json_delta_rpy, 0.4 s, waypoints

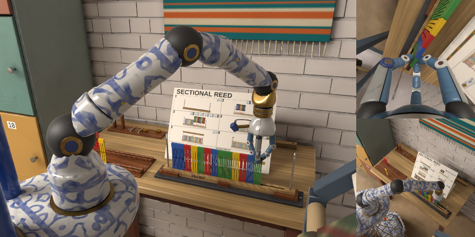R 574 -223 135, -5 -2 -100, 94 34 -5, 6, tips 0 -14 147, 7 7 144, -7 7 144. Base. Camera -251 -632 664, 67 63 -39, 67 -74 -3

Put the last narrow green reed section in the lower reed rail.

{"arm": {"position": {"x": 0.3, "y": 0.6, "z": -0.3}, "rotation": {"roll": 0.5, "pitch": 0.1, "yaw": 0.0}, "grip": 0.23, "thumb": {"thumb_x": 0.0, "thumb_y": -13.5, "thumb_z": -0.1}, "index": {"index_x": 15.5, "index_y": 6.5, "index_z": 2.0}, "middle": {"middle_x": -14.9, "middle_y": 6.5, "middle_z": 2.0}}}
